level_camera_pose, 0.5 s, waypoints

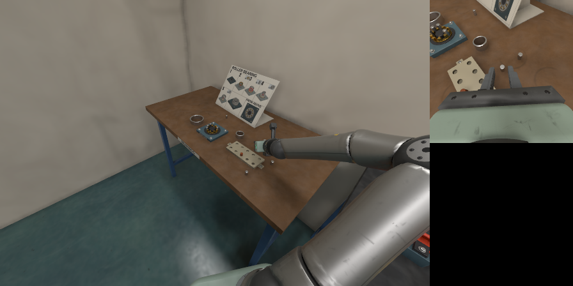R 228 536 628, -8 58 81, 100 0 10, 28. Base. Head -10 40. Camera 592, 0 64 77, 100 0 0
R557634407492558581600500510028 B500500500 E500500

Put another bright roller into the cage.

R557638414493559580600500509028
